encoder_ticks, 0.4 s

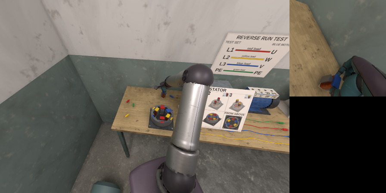R joints 31 47 14 84 -15 12 -17, 659 -214 71, 0 -20 -98, 100 3 0, 17, tips 15 24 124, 15 68 125, 7 44 74, -10 40 66, -21 39 60. Torso joints 648. Camera 21 132 735, 67 -18 -72, -26 -97 0
2402,2585,2211,3005,1881,2185,1851,17,15,24,124,15,68,125,7,44,74,-10,40,66,-21,39,60,648

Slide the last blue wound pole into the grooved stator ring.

2403,2583,2212,3005,1882,2187,1850,1,16,41,120,18,48,120,7,44,69,-10,40,61,-20,39,55,648
